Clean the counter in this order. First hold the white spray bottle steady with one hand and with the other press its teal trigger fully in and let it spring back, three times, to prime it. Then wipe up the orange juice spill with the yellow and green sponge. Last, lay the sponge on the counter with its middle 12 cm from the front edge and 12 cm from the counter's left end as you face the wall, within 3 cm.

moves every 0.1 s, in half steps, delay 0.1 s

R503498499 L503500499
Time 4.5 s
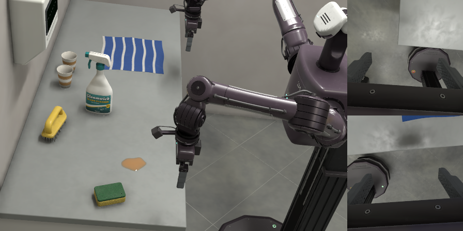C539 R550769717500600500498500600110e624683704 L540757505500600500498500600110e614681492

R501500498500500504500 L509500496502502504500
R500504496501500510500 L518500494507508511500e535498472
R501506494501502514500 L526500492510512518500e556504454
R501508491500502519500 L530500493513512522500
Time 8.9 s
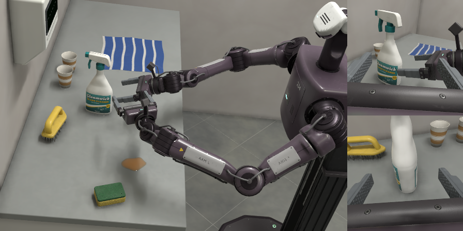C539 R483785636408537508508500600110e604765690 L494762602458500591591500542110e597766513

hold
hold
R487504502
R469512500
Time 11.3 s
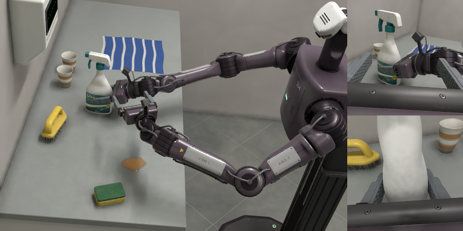C539 R460794638407537508509500600056e593763673 L495762601458500591591500542110e597766513

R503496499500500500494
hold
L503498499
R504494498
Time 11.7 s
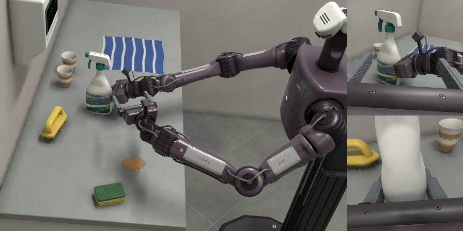C539 R460794638408537508509500600056e593763673 L495762601458500591591500542110e597766513

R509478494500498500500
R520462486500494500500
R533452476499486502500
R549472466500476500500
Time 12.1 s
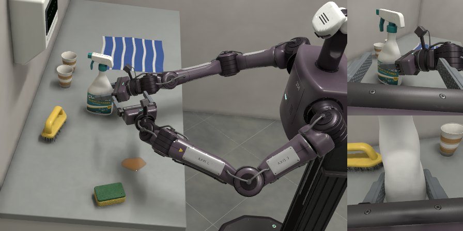C539 R462789635407537505505500600058e593762675 L494762601458500591591500542110e597766513

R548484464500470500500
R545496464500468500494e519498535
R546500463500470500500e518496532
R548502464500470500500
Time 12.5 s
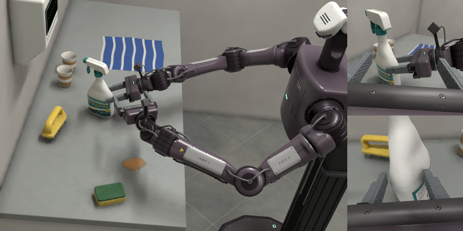C539 R474787627409537482480500598061e600763687 L495762601458500591591500542110e597766513

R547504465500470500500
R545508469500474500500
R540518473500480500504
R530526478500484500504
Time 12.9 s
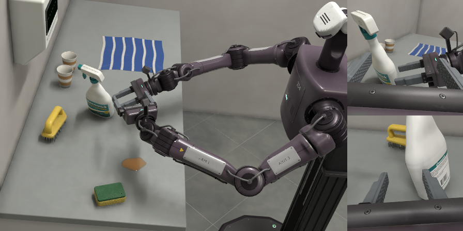C539 R483788620414537466463500593055e604763691 L495762601458500591591500542110e597766513

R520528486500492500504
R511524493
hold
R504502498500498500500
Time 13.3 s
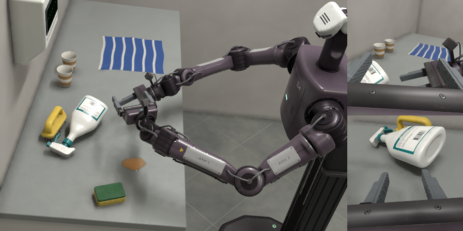C539 R486794618416537461458500591049e606765692 L495762601458500591591500542110e597766513

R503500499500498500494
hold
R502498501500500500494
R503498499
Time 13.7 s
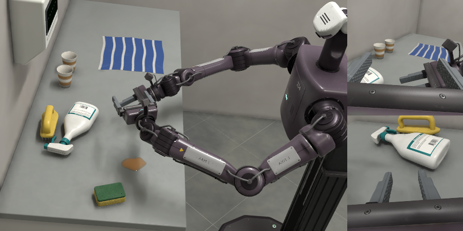C539 R486794618416537460457500590037e606765692 L495762601458500591591500542110e597766513

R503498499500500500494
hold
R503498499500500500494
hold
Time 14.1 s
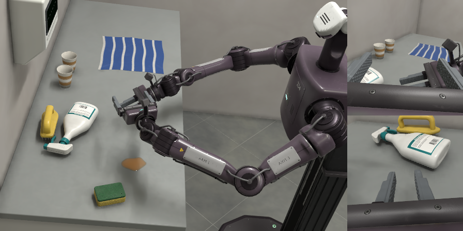C539 R486794618416537460457500590025e606765692 L495762601458500591591500542110e597766513

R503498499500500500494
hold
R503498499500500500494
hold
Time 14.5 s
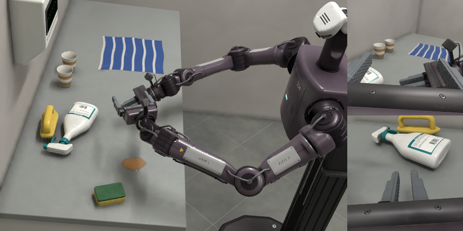C539 R486794618416538460457501590013e606765692 L495762601458500591591500542110e597766513

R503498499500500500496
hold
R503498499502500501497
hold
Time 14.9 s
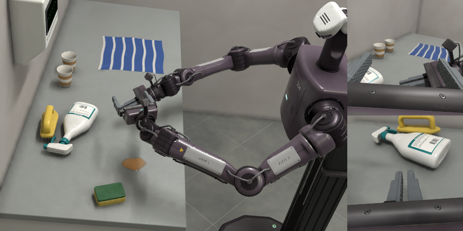C539 R486795618416538460457500590000e606765692 L495762601458500591591500542110e597766513

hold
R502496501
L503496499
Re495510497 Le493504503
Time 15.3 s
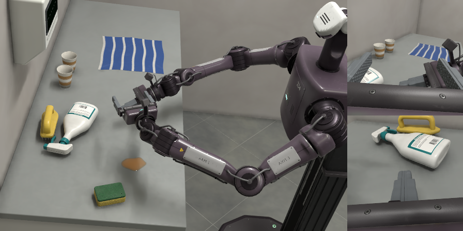C539 R486794618416538460457500590000e606765692 L495762601458500591591500542110e597766513

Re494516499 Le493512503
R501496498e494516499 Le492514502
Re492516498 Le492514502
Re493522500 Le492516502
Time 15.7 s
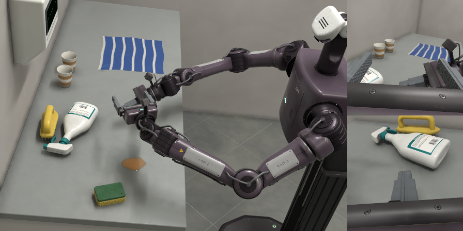C539 R486794618416538460457500590000e605768692 L495762601458500591591500542110e596769513

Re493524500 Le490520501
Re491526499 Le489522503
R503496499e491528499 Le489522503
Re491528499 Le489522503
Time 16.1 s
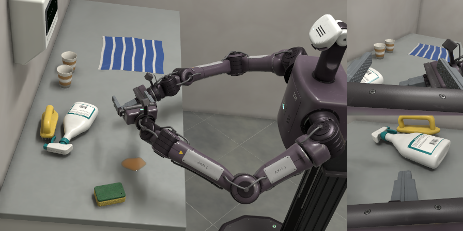C539 R486794618416538460457500590000e605773693 L495762601458500591591500542110e595774512

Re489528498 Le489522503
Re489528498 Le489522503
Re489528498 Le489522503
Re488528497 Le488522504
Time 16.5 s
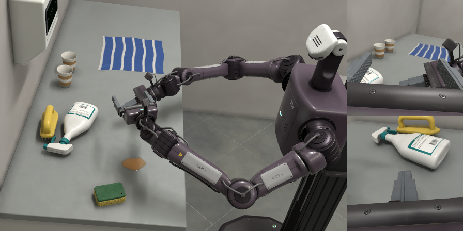C539 R486794618416538460457500590000e603780694 L495762601458500591591500542110e593781512

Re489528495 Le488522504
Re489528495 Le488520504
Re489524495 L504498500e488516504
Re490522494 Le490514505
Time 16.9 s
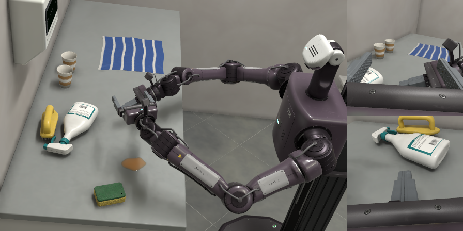C539 R486794618416538460457500590000e601786694 L495762601458500591591500542110e591786512

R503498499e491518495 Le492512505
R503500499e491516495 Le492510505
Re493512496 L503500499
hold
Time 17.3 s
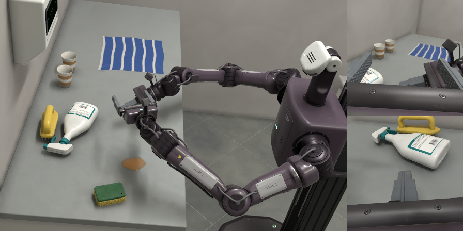C539 R486794618416538460457500590000e600790694 L495762601458500591591500542110e590789512

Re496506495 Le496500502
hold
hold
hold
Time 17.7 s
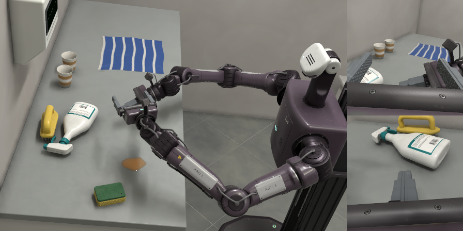C539 R486794618416538460457500590000e599790694 L495762601458500591591500542110e590790512

hold
R484500500499506502540
R462498500499512502540
R439498500499516502540
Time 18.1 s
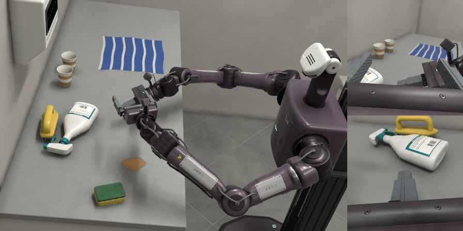C539 R483794618415537463460500592000e599791693 L495762602458500591591500542110e590790512

R422496502500520504540
R412494503500524504540
R411494504500526504534e452474424
R415494502500524504500e455468419
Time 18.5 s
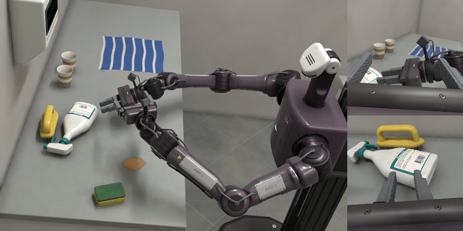C539 R465794618409535477475500597036e591789681 L494762601458500591591500542110e590790512

R421496503500522504500e460468412
R436504501499516502500e468468418
R452508499499508502500
R468508499
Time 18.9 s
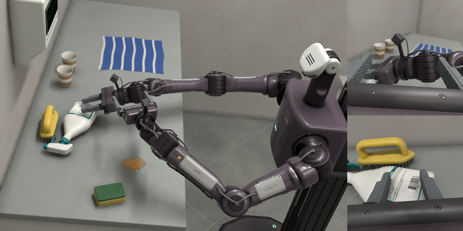C539 R447795618406533489489500599048e581781661 L494762601458500591591500542110e590790512

R482506499
R494504499 L504498500
hold
hold
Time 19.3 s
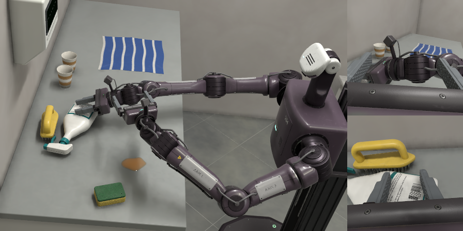C539 R444796618406533490489500599048e580779656 L495762601458500591591500542110e590790512

hold
R503498502500502500500
hold
R498498499
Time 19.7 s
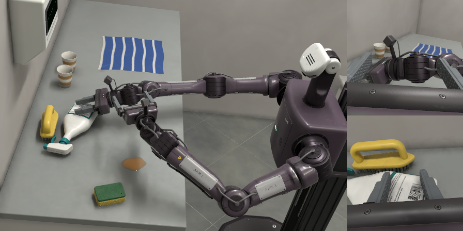C539 R443796618406533490490500599048e580779656 L495762601458500591591500542110e590790512

R489496498
R489496498
R498500499
R510504503
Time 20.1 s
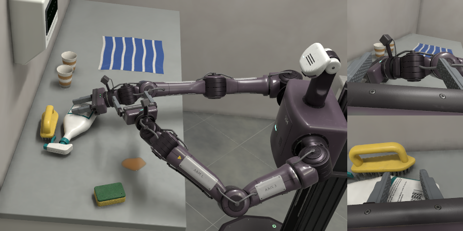C539 R440796618406533490490500599048e579776651 L495762601458500591591500542110e590790512

R520502510
R528500519
R537502525
R534502521
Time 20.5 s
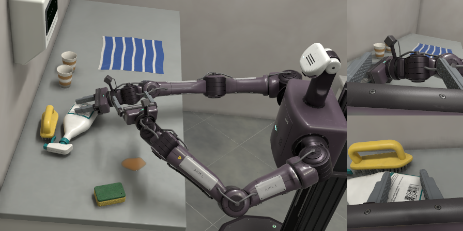C539 R444796620406532490490500599048e580779657 L495762601458500591591500542110e590790512

hold
hold
hold
hold
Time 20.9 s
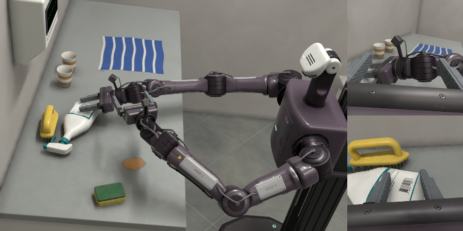C539 R447796622406532490490500599048e582782663 L495762601458500591591500542110e590790512

R505498503 L501500487498494496500
R506492501501500498494 L500504472494488494500
R516482500 L498510457492480490500
R529476499500504496500 L496516449489474487500
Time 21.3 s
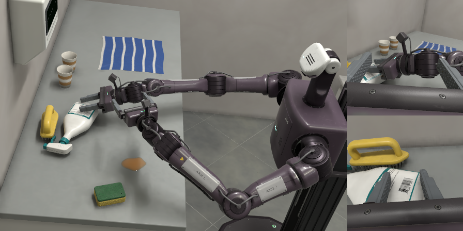C539 R448795622406533490490500599048e582782664 L494763597452504588588498548110e591790510

R549490497499512486500 L492520448488472486500
R567504494498518476500e502506504 L486522450488472486500
R572510492500522472494e501508494 L483528455489472484500
R570514493499522474500e500514481 L479532461489472484500
